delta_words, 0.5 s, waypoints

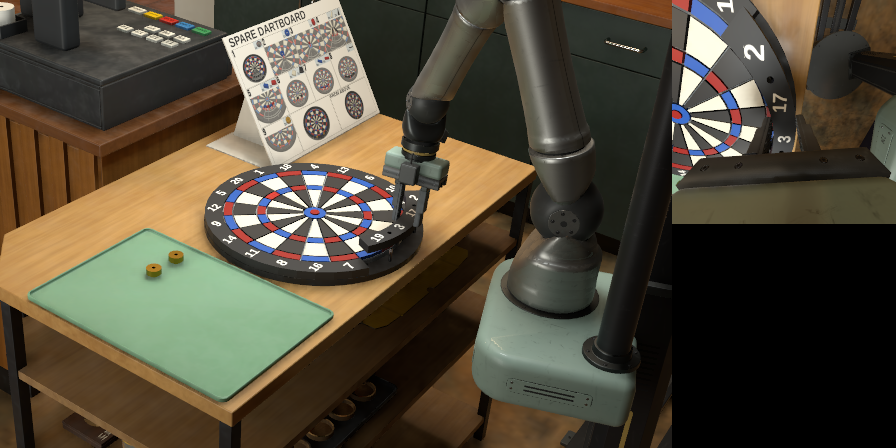R 200 946 1674, -7 99 -13, 90 1 -44, 33. Base. Camera 1029, 3 50 86, 100 -7 0

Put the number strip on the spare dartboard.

R right 8 down 14 away 2 tipaway 0 close 33 B500500500
